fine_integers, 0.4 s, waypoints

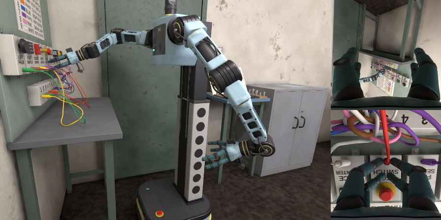R 644 -216 1085, 93 -2 -36, 2 100 0, 12, tips 19 -12 131, 19 16 130, -19 9 130, -19 -8 130. L 3 365 724, 64 -67 -39, 68 72 -12, 112, tips 19 66 131, 19 -66 131, -19 -66 131, -19 66 131. Base. Camera 467 991 1101, -36 -90 -24, -93 37 2
64420,-21649,108495,208,19352,-84,1207,1854,-1204,13088,1857,1622,13039,-1857,876,12994,-1857,-822,13017,323,36510,72403,6666,19095,-6088,11170,1857,6604,13107,1857,-6609,13104,-1857,-6609,13104,-1857,6606,13105,0,0,0

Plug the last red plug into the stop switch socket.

64840,-21678,108787,225,19245,-57,0,1853,996,11778,1857,-1827,10982,-1857,-2243,10914,-1857,2397,10838,338,36530,72391,6672,19091,-6078,11170,1857,6611,13104,1857,-6607,13105,-1857,-6607,13105,-1857,6615,13101,10,3,1
